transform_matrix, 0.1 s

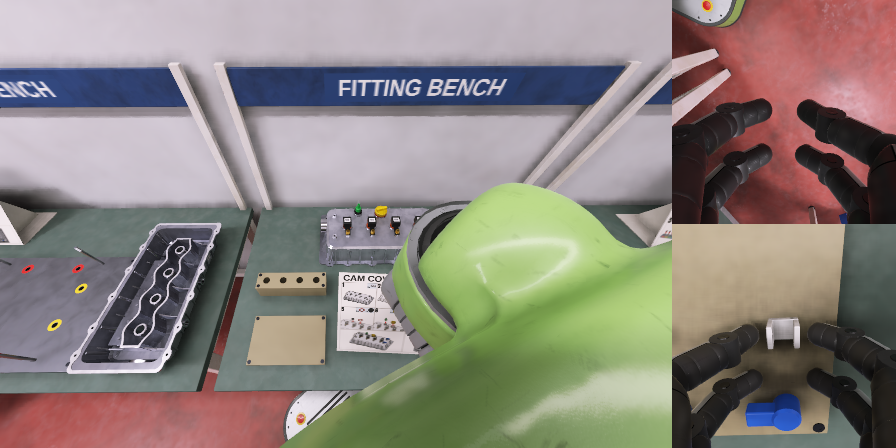R -49 -737 20, 0 0 -100, 62 79 0, 32, tips 19 -24 146, 18 24 147, -18 24 146, -18 -24 147. L 151 489 168, 0 0 -100, -41 91 0, 16, tips 18 16 147, 18 -16 147, -18 -16 147, -18 17 147. Base. Head -38 52. Camera 89 -49 814, 49 -38 -78, -61 -79 0
right matrix: -0.788 0.616 -0.004 -0.049 0.616 0.788 0.001 -0.737 0.004 -0.002 -1.000 0.020; gripper: 0.032; thumb: 0.019 -0.024 0.146; index: 0.018 0.024 0.147; middle: -0.018 0.024 0.146; ring: -0.018 -0.024 0.147
left matrix: -0.911 -0.412 -0.004 0.151 -0.412 0.911 0.002 0.489 0.002 0.004 -1.000 0.168; gripper: 0.016; thumb: 0.018 0.016 0.147; index: 0.018 -0.016 0.147; middle: -0.018 -0.016 0.147; ring: -0.018 0.017 0.147
base: 0.000 0.000 0.000
head: -0.662 0.900

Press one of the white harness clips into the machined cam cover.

right matrix: -0.788 0.616 0.003 -0.049 0.616 0.788 -0.003 -0.737 -0.004 -0.001 -1.000 0.019; middle: -0.018 0.025 0.147; ring: -0.018 -0.025 0.147
left matrix: -0.911 -0.412 -0.004 0.151 -0.412 0.911 0.001 0.489 0.003 0.003 -1.000 0.168; gripper: 0.017; thumb: 0.019 0.016 0.147; index: 0.018 -0.017 0.147
